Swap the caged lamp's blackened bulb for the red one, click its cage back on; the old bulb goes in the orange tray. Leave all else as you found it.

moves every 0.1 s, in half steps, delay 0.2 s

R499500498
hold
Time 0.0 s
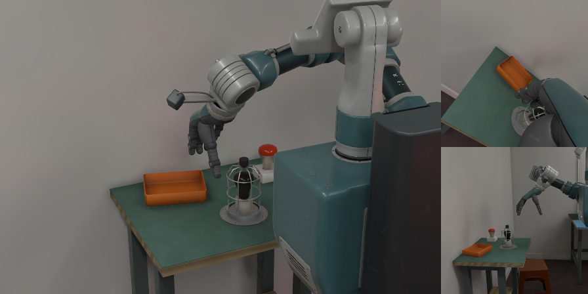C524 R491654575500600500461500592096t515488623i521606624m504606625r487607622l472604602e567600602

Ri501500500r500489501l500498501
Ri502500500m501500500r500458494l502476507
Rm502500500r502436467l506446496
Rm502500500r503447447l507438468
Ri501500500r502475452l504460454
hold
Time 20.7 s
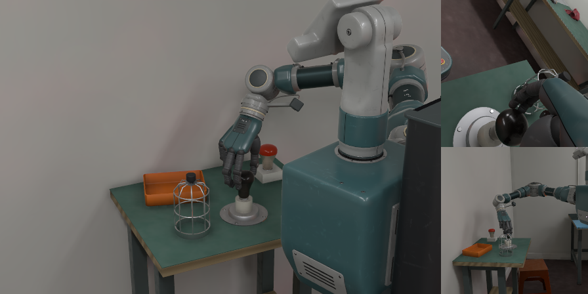C524 R511691629501600500435501424060t515509624i524584626m506585625r490541565l478540558e596626623

R499498496501586502500l501499501
R499498496499574503500
R499500496498568501500e524490489
R499500496500566500500e515504494
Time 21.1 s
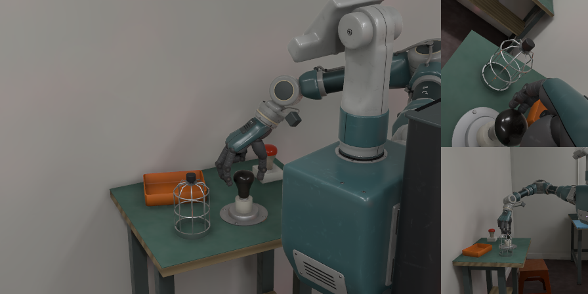C524 R511691629501600500402501482060t515509624i524584626m506585625r490540566l479539559e610621618

R499498496500566500500e513516498
R501498497500566500500e507526503
R500498500500570500500e500532507
R499500498502580499500e483532514
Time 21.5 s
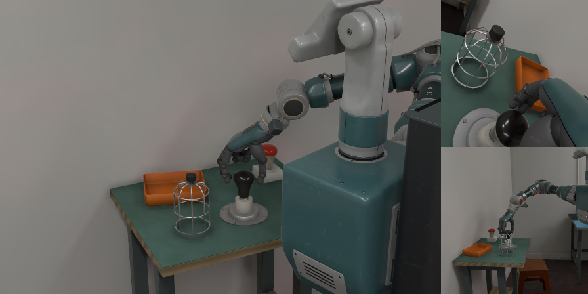C524 R511691628500600500404500529060t515509624i524584626m506585625r490540566l479539560e614621617

R499498498502590499500
R498498497501600502500
R498498497501606502500
R499500498500608500500e397484520
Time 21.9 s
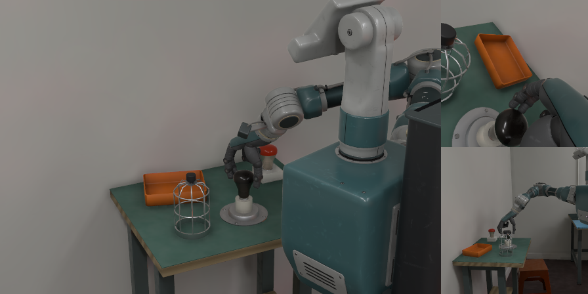C524 R511691629500600500438501578060t515509624i524584626m506585625r490540566l479539560e610627620

R499500498499608498500t500502500i500499500m500498501e390478513
R499498498501608497500t500505500i500496500m500495501e391476504
R501500497501608497500t500502500i500500499m500499500
R501500497499608498500t500510499i499496499m500496499r500500499l500500499e411486494
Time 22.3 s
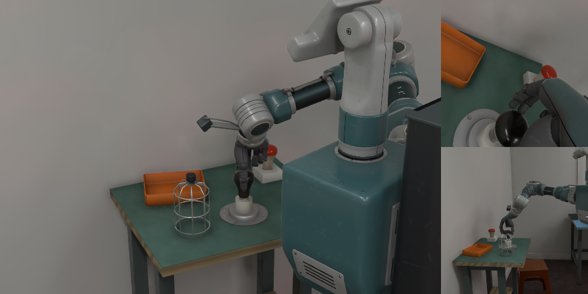C524 R511691629499600500512501599058t515510624i524583626m506584625r490540566l479539560e590623624

R502500496499606498500t499500500i500499500m500499500r500500501l500501500e417466485
R501496497501590497500t500509499i499494500m500494499r500500499l500500499e433456480
R499496498500568500500t500498500i500499500m500499500r500500501l500500501e457476486
R500498500500540500500
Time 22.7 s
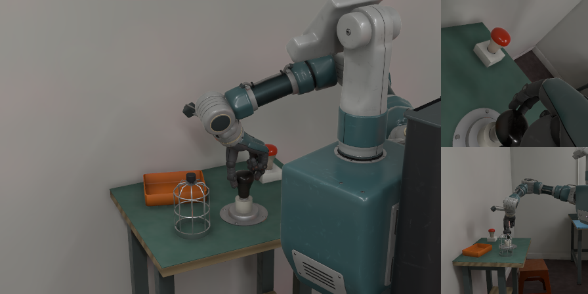C524 R511691629500600500578500563050t514515624i524580625m506580625r490540566l479539559e571619622

hold
Rt501498500
R499498496
Rt501500500
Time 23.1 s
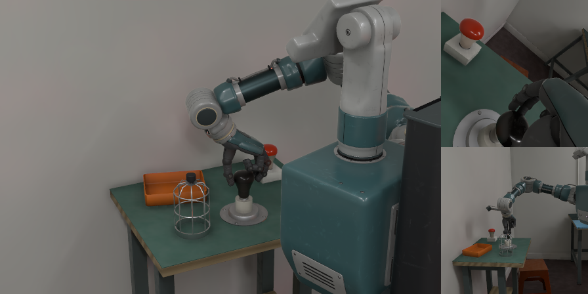C524 R511691629500600500591500542050t514514624i523579625m506579625r490540567l478539560e565616620

hold
hold
R499500496
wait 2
R499500498
hold
Rt500505500i500495500m500495500
hold
Rt500505500
Rt500499500i500501500m501500500
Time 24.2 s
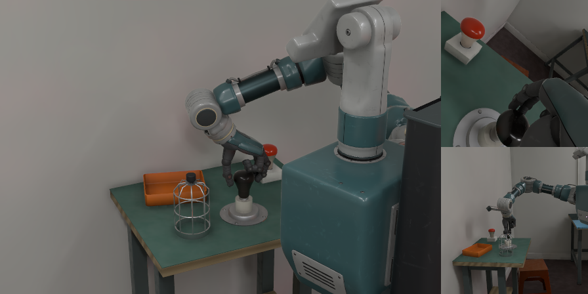C524 R511691629500600500590500543049t515514624i523579625m506578625r490540567l478539560e565616620

Rt500506500i500498500m500498500r500500499l500500499
Rt501512498i500495499m500494498r500500497l501500497
Rt501518497i499492499m500492498
Rt501516497i499492499m500492498r500500497
R501498497500488500500t501517497i499491499m500491498r500500497l501500497
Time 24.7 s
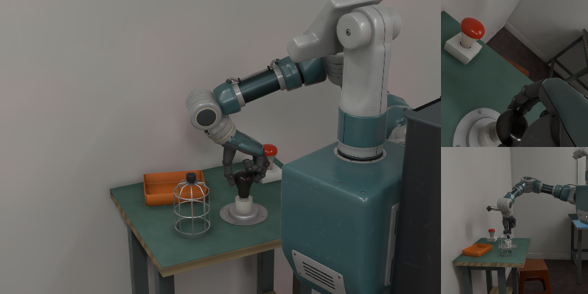C524 R511691629500600500590500543041t515519624i524575625m506575625r490540565l479539558e565616620

R501498497500462500500r500500497
R501498497500434500500m500491498r500500497e530486501
R501498497500412500500r500500497l500500498
R499496498500398500500e566484503
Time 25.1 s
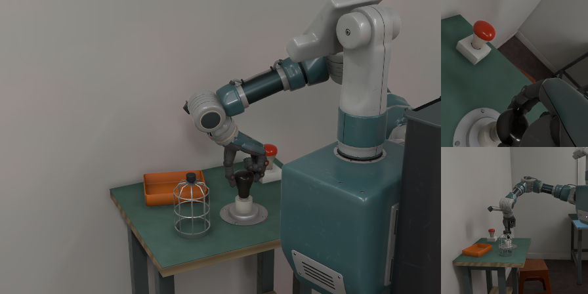C524 R511691629500600500581500559040t516519624i524574625m506574625r490540561l479539555e566616621

R499496498500392500500r500501497l500500498
R499496498501392502500
R498496497501392502500e609528503
R499496498500392500500r499501499l500501499
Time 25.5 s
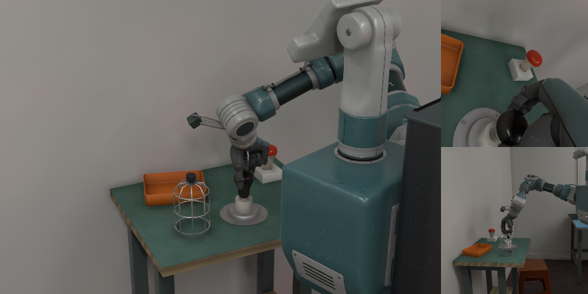C524 R511691629501600500519500598040t516519624i524574625m506574625r491540558l479539553e579613621

R499496498500392500500
R499496498501398502500
R499496498501408502500r500501499l500501499e575522482
R501498497500416500500
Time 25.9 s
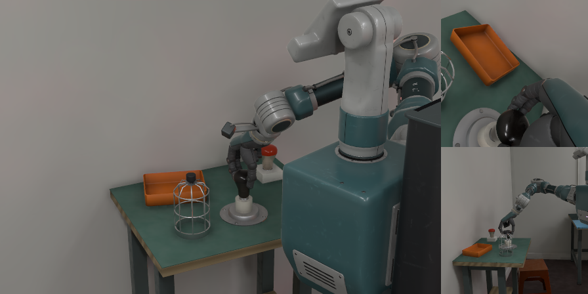C524 R511691628501600499444501583040t515519624i524574625m506574625r490541557l479540552e602619621

R499498496500422500500
R499498498500428500500
R499498498500430500500e510526500
R499496498501428502500e503542505
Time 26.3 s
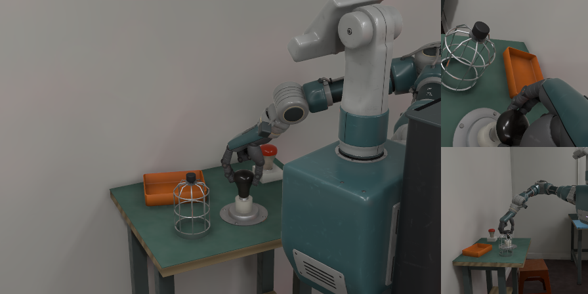C524 R511691628501600500410501543040t515519624i524574625m506574625r490542556l478541551e613623618

R499496498501426502500e494548509
R499498498500424500500e482546512
R501498497502414499500e459542518
R501498497502402499500
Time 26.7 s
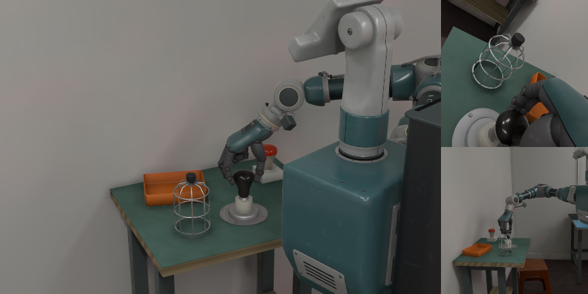C524 R511691629500600500401500485040t517518624i524574625m506574625r490542556l478541551e614630618

R501498497499394498500t498517496r500501499l500501500
R501498497499390498500
R499498496499388498500
R499498496501388497500
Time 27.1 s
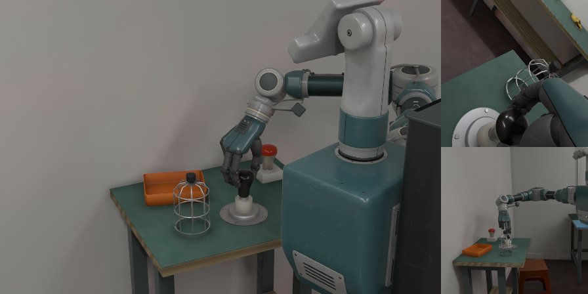C524 R511691629500600500435500424040t517519624i524574625m506574625r490542556l478541551e603636622

R499498496501390497500
R501498497501390497500
R501498497501390497500
R498498497503390498500
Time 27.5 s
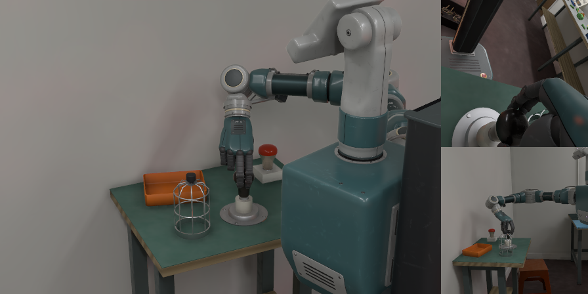C524 R511691629499600500509500400040t516519624i524574625m506574625r490543556l478542551e583638625

R498498497503390498500
R499496496503390498500e441396482
R501496497502404496500
R501496497502424496500e475454488
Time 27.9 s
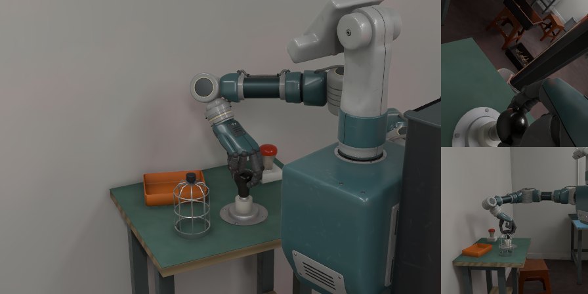C524 R511691629499600499577501436040t516520624i524574625m506574625r490543556l478542551e568636624

R501496497502454499500
R501496497502480499500
hold
hold
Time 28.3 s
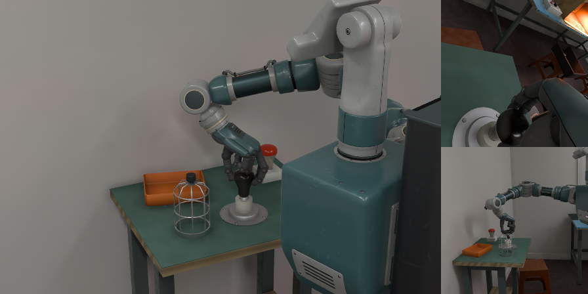C524 R511691629500600499597500476040t516520624i524575625m506575625r490543556l478542551e563624622

R501498497503502501500t499510498i500494499m500494498
Rt500502500i500499500m500499500
R501498497500506500500t500499500i500501500m500501500
R499498498500512500500t500499500i500502500m500502500
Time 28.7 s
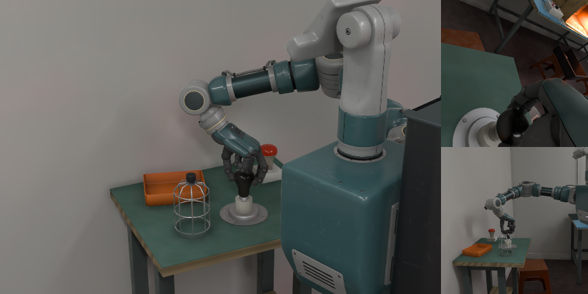C524 R511691629500600500597500477040t515519624i524574625m506575625r490543556l478542551e562624622

R499498498502528499500t500499500i500502500m500502500
R501498497502550499500t501498500i500502500m500502500
R501498497500576500500t500493500i499507500m500506500r500499502l500499501e515510504
R501500497501596502500t500493500i499508500m500506500r500497503l500500503
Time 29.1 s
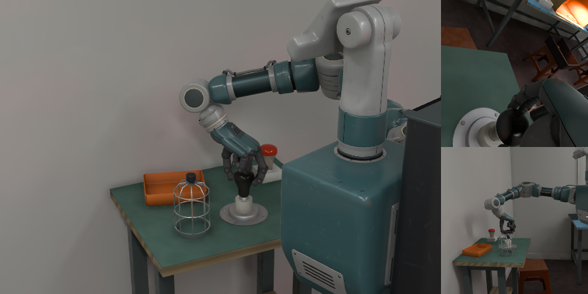C524 R511691629501600500593500463045t515517624i524577625m506578625r490543556l478542551e562625622

R502498499501606502500i500506500r500498506l500499503e546510510
R502500499498608501500i500502500r500499504l501498506
R501498497498608501500r500500503e573506508
R502500496500606500500r500500502l500500503
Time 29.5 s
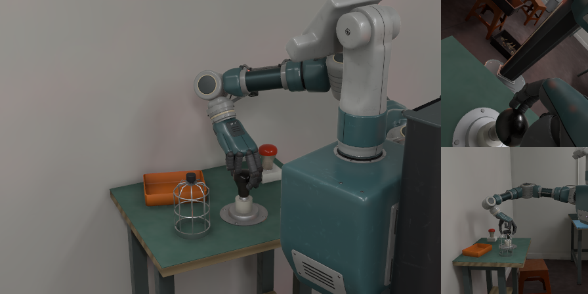C524 R511691629500600501546500411058t515511624i524585625m506583625r490540560l478541554e569627623

R501498497501606502500r500500502l500500502e590500501
R501498497501608502500r500500502
R501498497501608502500r500500502e599494488
R501498497501608502500r500500502l501500501
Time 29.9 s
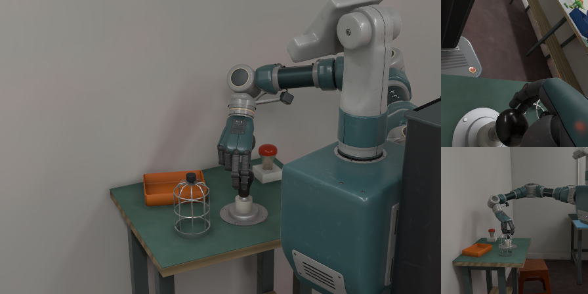C524 R511691629501600500480500402059t515510624i524585625m506584625r490540563l478540558e586627624

R501498497501604502500r500500502
R502500496501598502500e573484476
R499498496501586502500
R498496494501572502500
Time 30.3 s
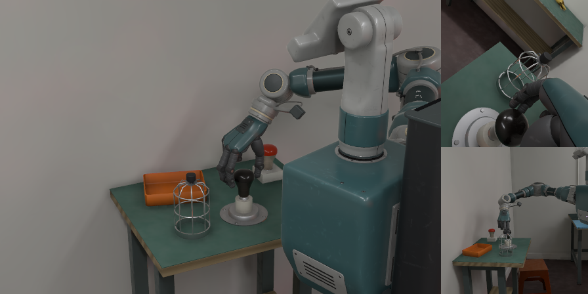C524 R511691629501600500416501446059t515510624i524585625m506584625r490540565l479540559e605626621

R499498496500566500500
R499500496500564500500e514492493
R499500496500566500500e511510498
R501500497500568500500e508520502
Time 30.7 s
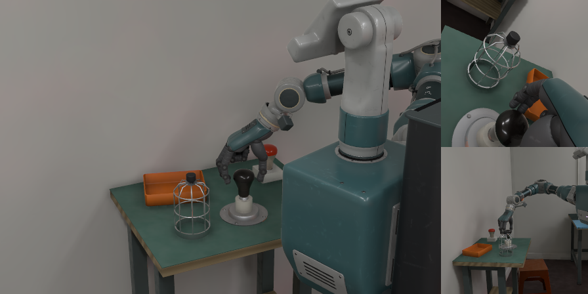C524 R511691629501600500400501505059t515510624i524585625m506584625r490540566l479540559e613621617

R500498500500572500500e500530507
R499498498501580502500e477534513
R499498498501590502500
R498498497501600502500
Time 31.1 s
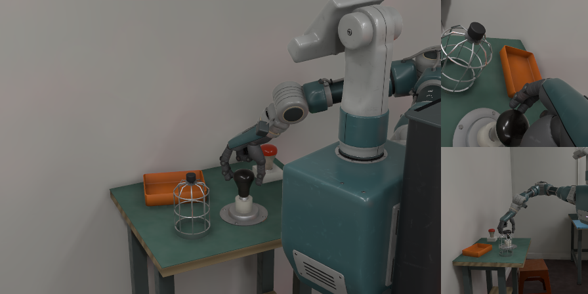C524 R511691628501600499415501553059t515510624i524584625m506584625r490540566l479540559e614625618

R498498497500606500500
R499500498500608500500e393480518
R499500498501608497500t500503500i500498500m500498500
R499498498501608497500i500499500m500499500e392482506
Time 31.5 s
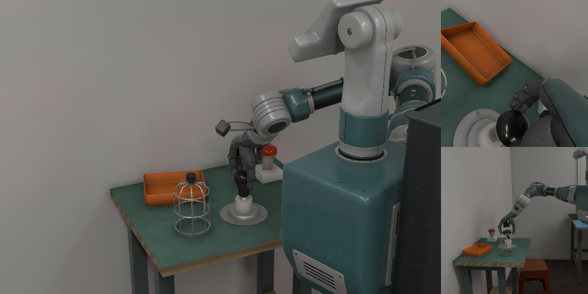C524 R511691628499600499472500596059t515510624i524584625m506584625r490540566l479540559e601626622

R501500497499608498500t500508500i500497500m500496500r500500499l500500499e400486499
R502500496499610498500t500502500i500496500r500500501l500499500e409478492
R502500496499606498500t500505500i500497500r499500500e417470485
R499496498499590498500t500498500i500498500r500500501e434466482
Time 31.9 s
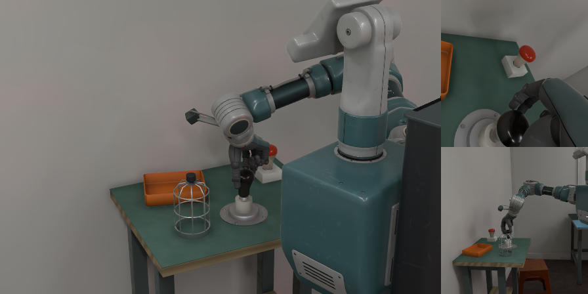C524 R511691629499600500549500587052t515515624i524583625m506581625r490540565l479540559e579622624

R499496498499568498500e457476486
R501498497500538500500
Rt500499500
R501500497500502500500
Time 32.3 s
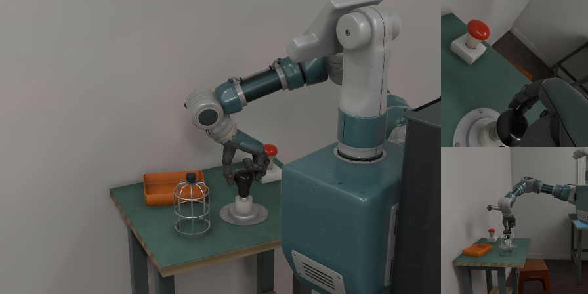C524 R511691629500600500589500545050t515514624i524580626m506580625r490540566l479539559e566616621

hold
Rt500502500i500498500m500498500
Rt500505500i500495500m500495500
Ri500495500m500495500
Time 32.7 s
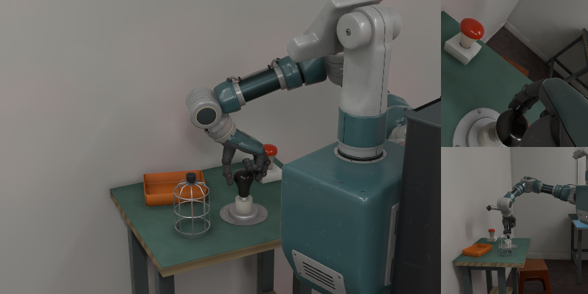C524 R511691629500600500591500542051t515514624i524580626m506580625r490540566l479539559e565616620

Rt500505500i500495500m500495500
Rt499500500i500499500m500499500
Rt500506499i500497499m500497499r500500499
Rt501513498i499494499m500494498r500500497l501500498
Rt501517497i499491499m500491498
R501498497502496499500i499492499m500492498r500500497l501500497
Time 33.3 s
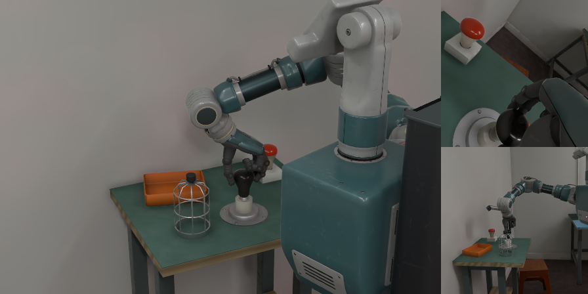C524 R511691629500600500591500542043t515517624i524576626m506576626r490540566l479539559e565616620

R501496497502476499500t501517497i499490499m500490498r500500497l501500497
R501496497500448500500r500500497
R502496499500422500500r500500497l500500498
R501496497500404500500r500500497l500500498e558484504
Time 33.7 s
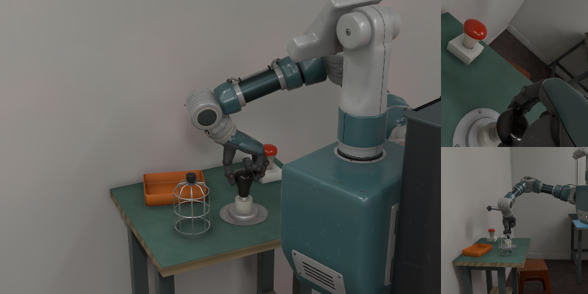C524 R511691629501600500587499549040t515519624i523575626m506575625r490540562l479539556e565616620

R499496498500394500500
R499496498500392500500r500501497l500501498e589494502
R499496498501392502500
R498496497501392502500e614530499
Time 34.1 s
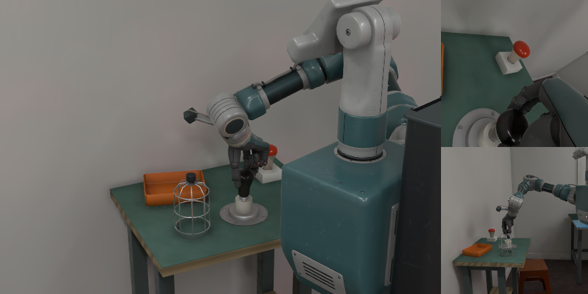C524 R511691629501600500548500588040t515519624i523574626m506574626r491540559l479539554e577613621

R501496497500392500500
R501496497500394500500r499501499l500501499
R501496497500402500500
R499496498501410502500
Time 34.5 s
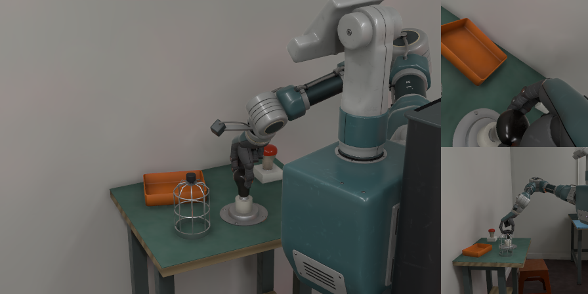C524 R511691629500600500471500596040t515519624i523574626m506574626r491541557l479540552e599618621

R501496497500418500500
R501496497500424500500r500502499l500501499e525502490
R499498498500428500500
R499496498500430500500e505532504
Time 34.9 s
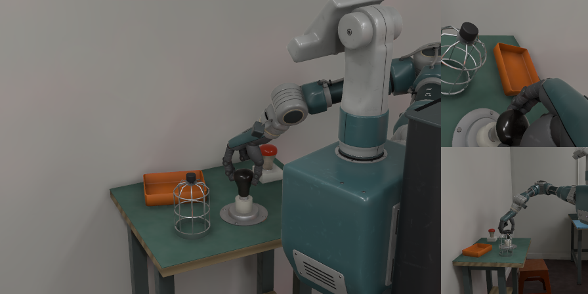C524 R511691628501600500412501548040t515519624i523574626m506574626r490541557l478541551e613623618

R499496498500426500500e497548509
R499496498500422500500e485552513
R501500497500416500500
R502502496500408500500
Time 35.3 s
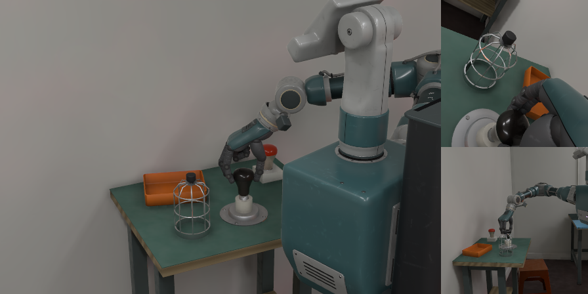C524 R511690629501600500400501497040t515519624i523574626m506574626r490543556l478542551e614628618

R501498497500398500500
R499498496500394500500
R498500497500392500500
R501500497500390500500e400502513
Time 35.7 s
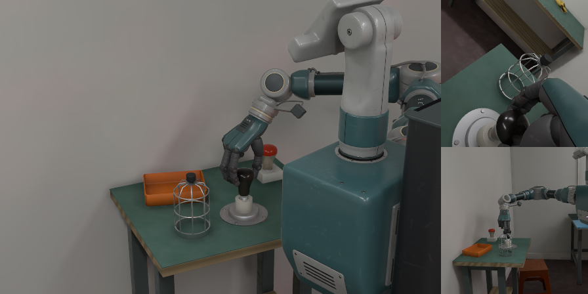C524 R511690629501600500423500436040t515519624i524574626m506574626r490543556l478542551e604634622

R501500497502390499500
R501498497502392499500e403488501
R501498497502392499500
R499498498503392498500e418474491
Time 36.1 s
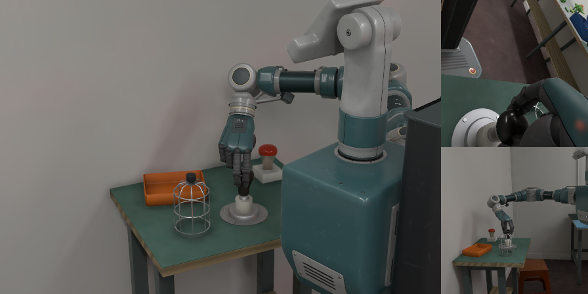C524 R511690629499600499482499402040t515519624i524574626m506574626r490543556l478542551e584635625

R499498498503390498500e428458487
R499494498503390498500e445452484
R502494499503398498500e460448484
R502494499503418501500
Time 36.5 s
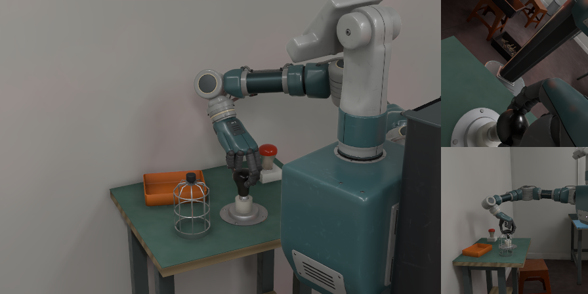C524 R511690628499600499565500424040t515519624i524574626m506574626r490543556l478542551e568630624

R502494499502444499500e490476492
R502498499502472499500
hold
hold
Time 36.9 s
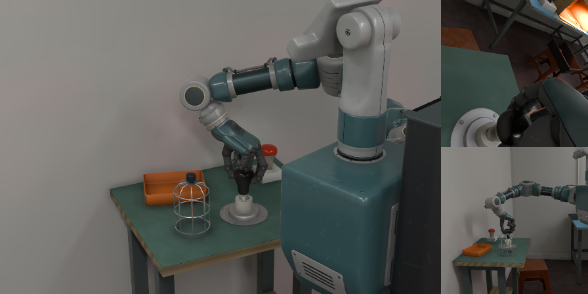C524 R511689628500600499597500474040t515519624i524574626m506574626r490543556l478542551e563622621

hold
R501486497
R499472498500504500500t501516497i500493498m499492497
R497458499500524500500
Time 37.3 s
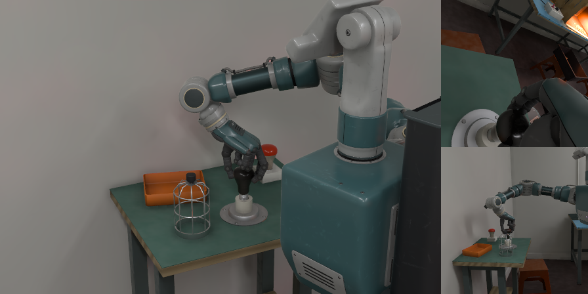C524 R511689629500600500598500478040t515519624i524574626m506574626r490543556l478542551e562622621

R494452502500550500500m500493498e501488497
R487458506500578500500e496492498
R476468511500598500500t500515497e497504499
R467482515500608500500e499516503
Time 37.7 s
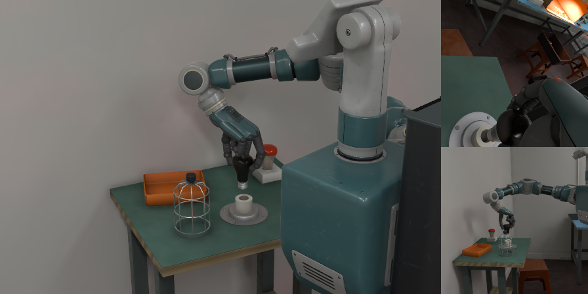C524 R510680629500600500589500454040t515519624i524574625m506574625r490543556l478542551e563619621

R464492518502610499500e508516504
R463498521502612496500e513512505
R460500520501612494500e519508506
R459502521500610493500
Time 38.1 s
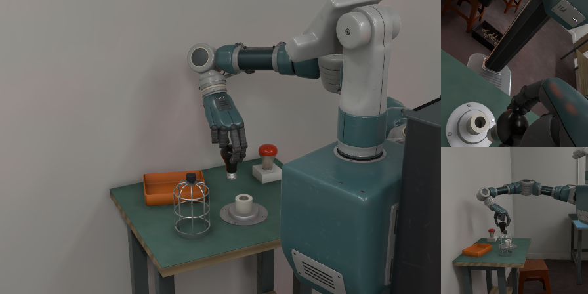C524 R503677633501600500530500405040t514519624i524574625m507574625r490543556l478542551e563621621

R458504524498610489500t502515497e531522510
R457504525494610487500e536532509
R455504526491610487500e532518507
R455504526490610490500e535502505
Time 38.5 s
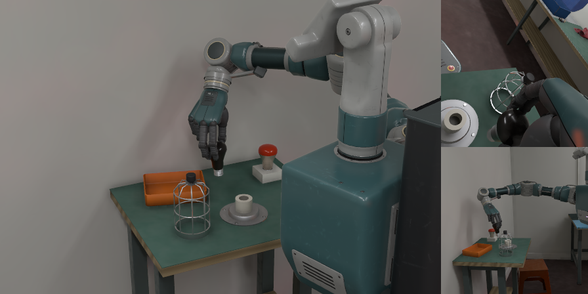C524 R495677638507600497460499408040t515519624i524574625m507574625r490543556l478542551e568623623

R457504525487610492500e536488502
R459506526485610496500e536480499
R461504524484608499500e532474497
R461504522485604503500e524464493
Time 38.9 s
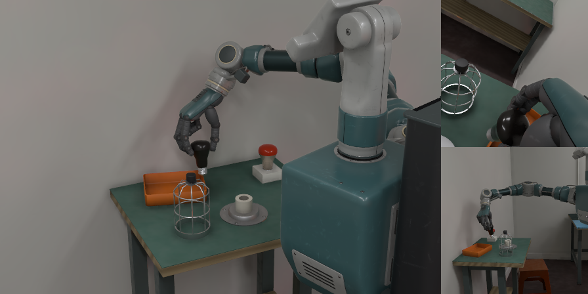C524 R485679644506598479403500476040t515519624i524574625m507574625r490543556l478542551e575624624

R465504519486598505500e505446487
R470504513492580506500
R478504508495558506500
R483504504496546505500
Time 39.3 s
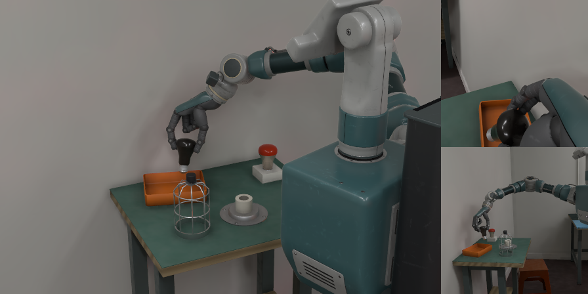C524 R476680649485594470412501548040t515519624i524574625m507574625r490543556l478542551e579615622

R486504505496544505500
R486504505496544505500e464462479
R488506504496542505500e476486490
R488510504495542506500e482502498
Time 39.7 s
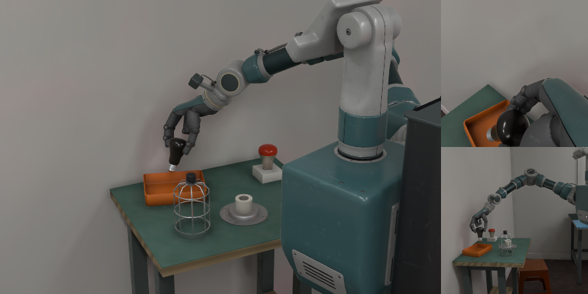C524 R472681652471592475434500575040t515519624i524574625m507574625r490543556l478542551e573603617

R488512504496542508500e481506501
R487514502496542508500t503515498i498493499e481512504
R487512502498540508500e487524509
R489520502498538508500e491538516
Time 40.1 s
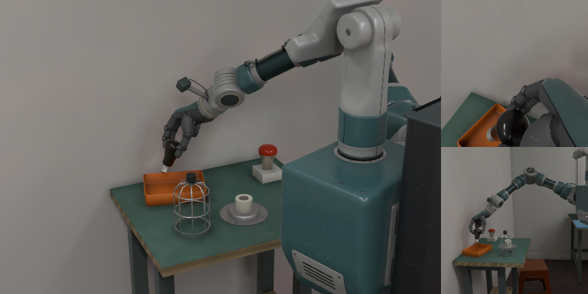C524 R469683653461590482459500591040t515519624i524574625m507574625r490543556l478542551e569601616

R492530503498536511500e494548519
R496524501498526508500e493540515
R499510498t500515497
hold
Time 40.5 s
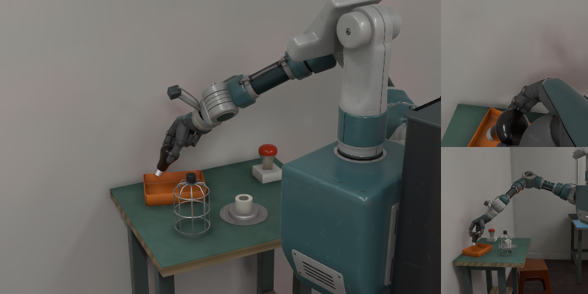C524 R467688655451587492485500599040t517519624i523574625m506574625r490543556l478542551e567608618

hold
R499518496e500522507
R498536497t500513498i500493499m500494498e503544515
R499542498t500511498i500494499e504554517
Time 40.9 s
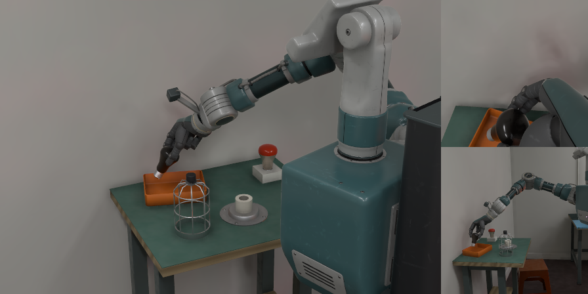C524 R467689655451587494487500599040t516519624i523574625m506574625r490543556l478542551e567610619

R501532497m500495498e507550514
R507526495t500510498i499495499m500495499e510538510
R512520496e513528508
R516516499t500509498e517526508
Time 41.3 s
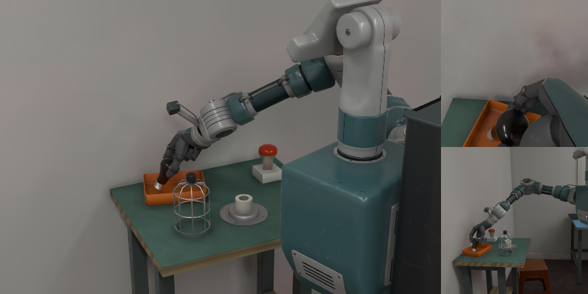C524 R466697654451587493487500599040t516519624i524574625m506574625r490543556l478542551e568619622

R519516499t500509499e522524507
R518516502i500496500e519524506
R517518500m500495499e516526506
R514518500e513528505
